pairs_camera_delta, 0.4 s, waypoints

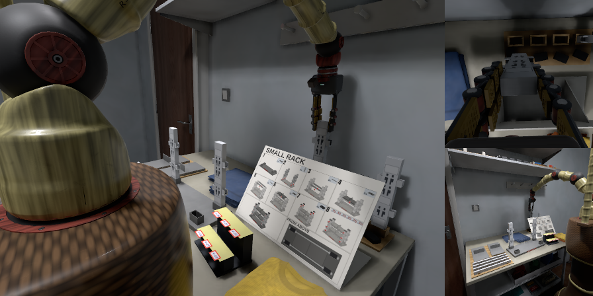R 379 -85 833, 10 93 36, 60 23 -77, 41. Base. Camera 514, 1 -96 -29

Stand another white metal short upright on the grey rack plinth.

position x=-126 y=-33 z=+71 rotation rx=+0.2 ry=-1.2 rz=-0.2 grip=-11 | base forward=+0 left=+0 turn_left=+0.0
